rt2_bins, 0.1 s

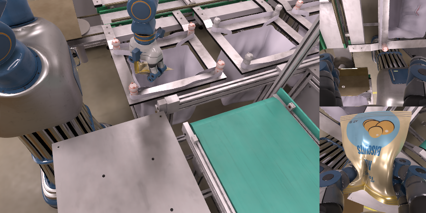R 407 -216 1029, 0 0 -100, 52 -85 0, 36, tips 0 -30 116, 15 31 118, -15 27 117. L 448 191 1145, 0 0 -100, 0 -100 0, 115, tips 0 72 116, 15 -71 117, -15 -71 117. Camera 265 -699 1524, 22 54 -81, 94 -35 2

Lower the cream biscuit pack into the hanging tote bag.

0 138 144 128 127 127 117 178 128 128 128 128 128 128 128 128 128 128 128 128 128 128 128 0 128 128 128 128 128 128 128 128 128
